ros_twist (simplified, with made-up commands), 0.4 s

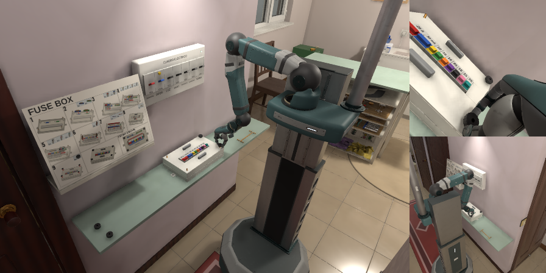R 54 -371 88, -2 -4 -100, 4 -100 4, 9, tips 15 29 124, 16 62 125, 7 45 63. Base. Camera 1018 339 936, -63 -54 -56, -66 75 3

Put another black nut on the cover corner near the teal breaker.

twist: {linear: {x: -0.002, y: -0.001, z: -0.013}, angular: {x: 0.00, y: -0.02, z: -0.03}}
gripper: {position: 0.000}
thumb: {thumb_x: 0.000, thumb_y: 0.000, thumb_z: 0.000}
index: {index_x: 0.000, index_y: 0.000, index_z: 0.000}
middle: {middle_x: 0.000, middle_y: 0.000, middle_z: 0.000}
cmd_vel: {linear: {x: 0.000, y: 0.000}, angular: {z: 0.000}}
